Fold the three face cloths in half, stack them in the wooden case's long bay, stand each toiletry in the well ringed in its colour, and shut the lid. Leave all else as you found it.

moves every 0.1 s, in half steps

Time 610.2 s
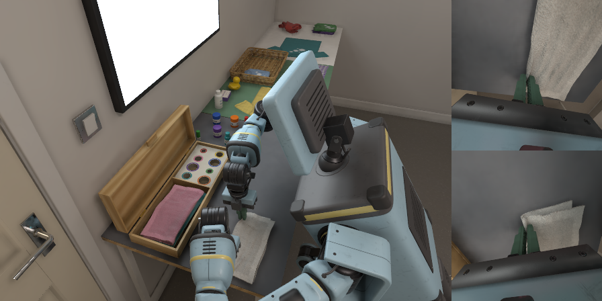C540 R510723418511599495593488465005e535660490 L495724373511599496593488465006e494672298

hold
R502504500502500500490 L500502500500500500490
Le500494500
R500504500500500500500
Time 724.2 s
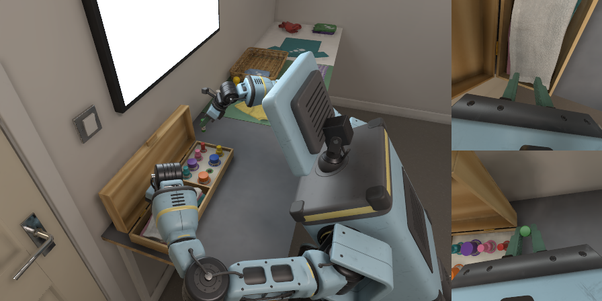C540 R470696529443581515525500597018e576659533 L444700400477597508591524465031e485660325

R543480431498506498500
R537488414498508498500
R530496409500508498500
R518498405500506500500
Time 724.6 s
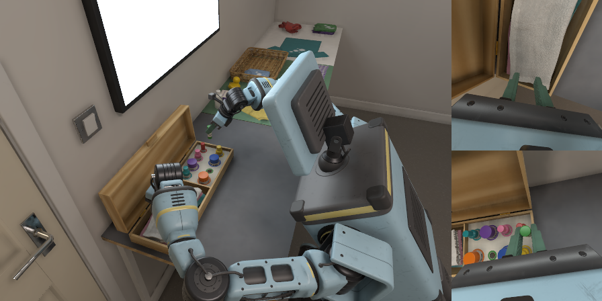C540 R477693510444581517530500595018e578655533 L444700400477597508591524465031e485660325

R510500401500506500500
R505504398500506500500e455476470
R500504401500506500500
R499506411500506498500
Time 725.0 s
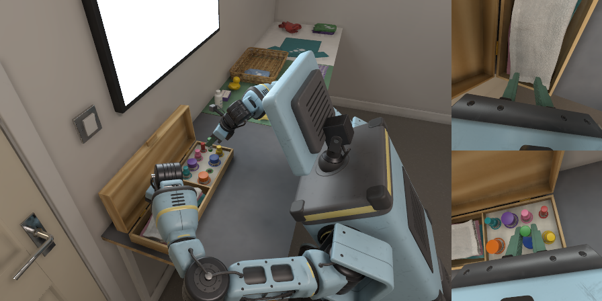C540 R478694489445581520534500594018e570651528 L444700400477597508591524465031e485660325

R496508423
R494518439498502500500
R496528453
R498536471
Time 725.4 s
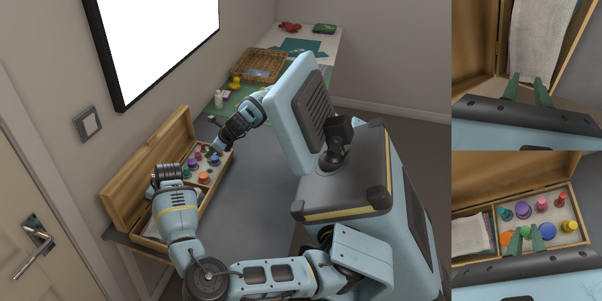C540 R477698477445581520536500593018e561650522 L444700400477597508591524465031e485660325

R498538484
R499534494
R500530498
R500520500
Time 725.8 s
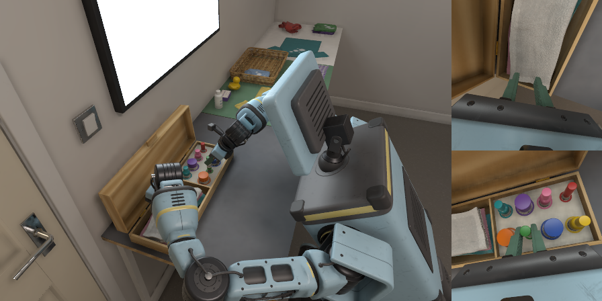C540 R477706475445581520535501593018e559654521 L444700400477597508591524465031e485660325

R500514502
hold
R500502500
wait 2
R498502500
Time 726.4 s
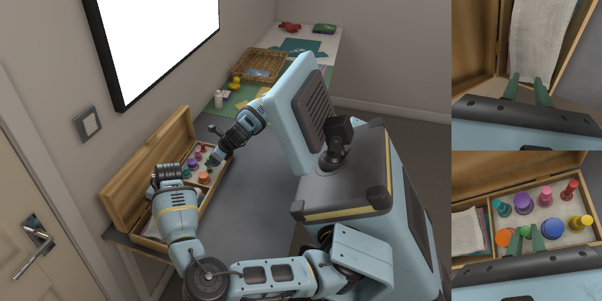C540 R477707475445581520535501593018e558655521 L444700400477597508591524465031e485660325

R498504500
R500506500
R500506500
R500506500
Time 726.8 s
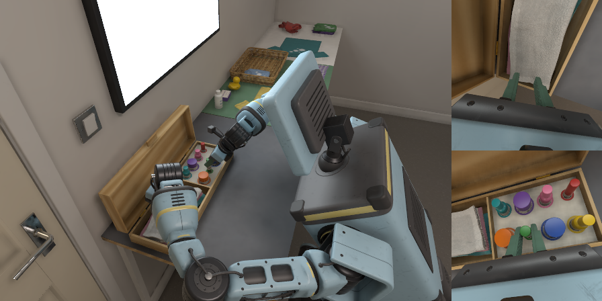C540 R477708475445581520535501594018e558655521 L444700400477597508591524465031e485660325

R498506500
R500506500
R500506500
R500508500
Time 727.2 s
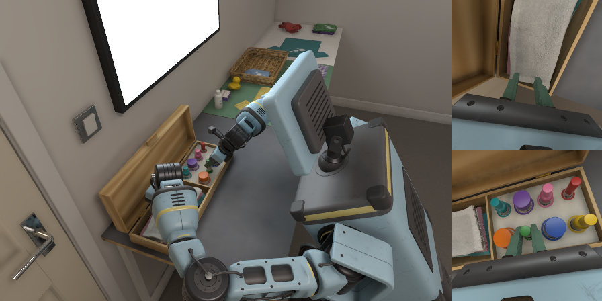C540 R477709475445581520535501594018e558656521 L444700400477597508591524465031e485660325

R500510500
hold
R498502500
hold
